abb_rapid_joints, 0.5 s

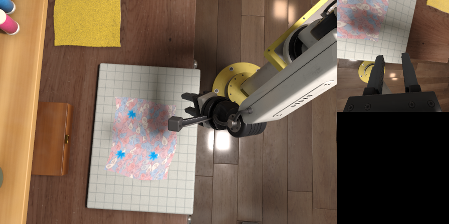R joints 1 8 139 -62 39 -108, 424 -108 182, 17 -55 -82, -40 -80 46, 26. Camera 533 -66 896, -8 -8 -99, -74 67 1
MoveAbsJ [0.7,8.2,139.2,-62.0,38.7,-107.8], vmax, fine, tool0;
g_MoveTo 25.8;

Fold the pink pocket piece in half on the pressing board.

MoveAbsJ [-5.9,21.5,141.3,-98.3,44.1,-56.2], vmax, fine, tool0;
